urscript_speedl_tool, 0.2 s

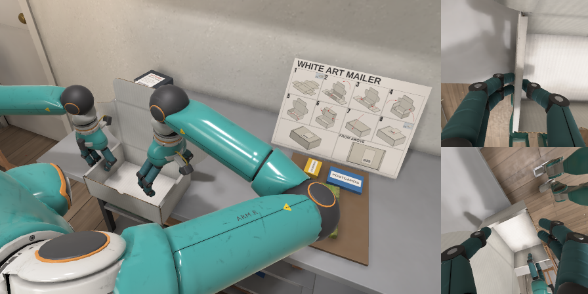R -102 544 489, -11 99 12, -74 0 -67, 79, tips 0 -49 146, 12 48 146, -12 48 147. L -314 646 623, 2 100 6, 92 1 -40, 7, tips 0 17 145, 12 -7 146, -12 -7 146. Base. Camera 1503, 3 67 75, 100 -5 0

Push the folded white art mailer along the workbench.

speedl(in_tool([0.000, 0.000, 0.000, 0.00, 0.00, 0.00]), a=5) # right
rq_move(93) # right
set_thumb([0.000, 0.000, 0.000]) # right
set_index([0.000, 0.000, 0.000]) # right
set_middle([0.000, 0.000, 0.000]) # right
speedl(in_tool([0.000, 0.000, 0.000, 0.00, 0.00, 0.00]), a=5) # left
rq_move(255) # left
set_thumb([0.000, -0.015, -0.005]) # left
set_index([0.000, 0.009, -0.002]) # left
set_middle([0.000, 0.009, -0.002]) # left
set_base([0.000, 0.000, 0.00])
